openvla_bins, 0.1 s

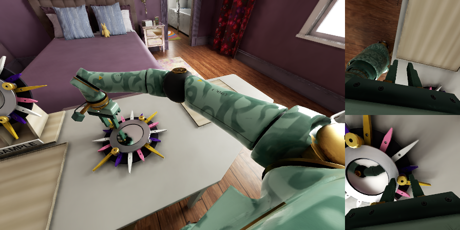R -266 42 541, 0 69 72, -98 -16 15, 35. L -382 235 197, 1 70 71, -37 -66 65, 24. Base. Head -37 46. Camera 468, 0 -69 -72

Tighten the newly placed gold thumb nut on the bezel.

128 128 129 128 96 95 80 128 128 128 128 128 128 56 128 128 128 128 128
